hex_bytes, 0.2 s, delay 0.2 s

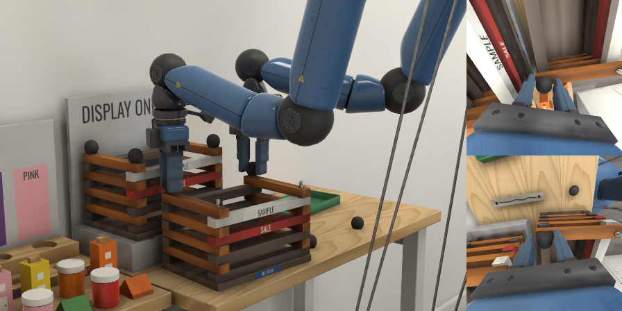R 41 344 1597, 0 100 0, 76 0 -65, 38. L -127 344 1446, 0 100 0, 38 0 -93, 38. Base. Camera 1323, 0 19 98, 100 1 0

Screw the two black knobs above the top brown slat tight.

8017FF7F68167F824797F8007FC7F77F980424D994800800800
